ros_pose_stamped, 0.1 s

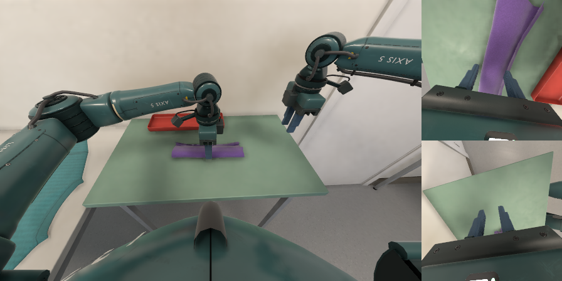R 470 -252 103, 0 0 -100, -100 -2 0, 30. L 434 7 31, 1 -1 -100, 100 2 1, 56. Base. Head 0 45. Camera 111 0 388, 71 0 -70, 0 -100 0
right_pose: {position: {x: 0.4696, y: -0.2522, z: 0.1032}, orientation: {x: 0.715, y: -0.699, z: 0.000, w: 0.001}}
right_gripper: {position: 0.0298}
left_pose: {position: {x: 0.4341, y: 0.0070, z: 0.0306}, orientation: {x: 0.702, y: 0.712, z: -0.003, w: 0.007}}
left_gripper: {position: 0.0556}
base: {forward: 0.0000, left: 0.0000, turn_left: 0.000}
head: {pan: -0.001, tilt: 0.781}

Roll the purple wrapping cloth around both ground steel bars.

right_pose: {position: {x: 0.4696, y: -0.2521, z: 0.1032}, orientation: {x: 0.715, y: -0.699, z: 0.000, w: 0.001}}
left_pose: {position: {x: 0.4341, y: 0.0070, z: 0.0193}, orientation: {x: 0.701, y: 0.713, z: -0.003, w: 0.008}}
base: {forward: 0.0001, left: 0.0000, turn_left: 0.000}
